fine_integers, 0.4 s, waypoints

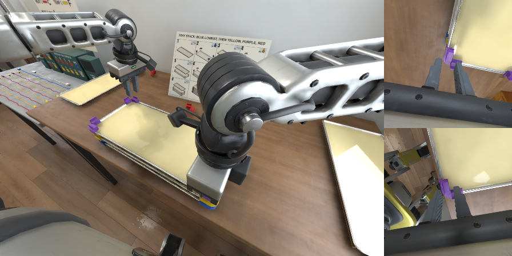R 235 20 1004, 0 0 -100, 98 -19 0, 22. L 494 380 1011, 5 22 -97, -98 21 0, 24. Base. Camera 117 24 1282, 67 21 -71, 29 -96 0
23543,1985,100360,-24255,-19955,71,2164,49418,37950,101150,-18535,23031,2110,2399,0,0,0

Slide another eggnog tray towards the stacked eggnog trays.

28873,-7879,99798,-19382,-24689,35,2100,49611,38019,102113,-18529,23024,2168,2399,-2,2,2
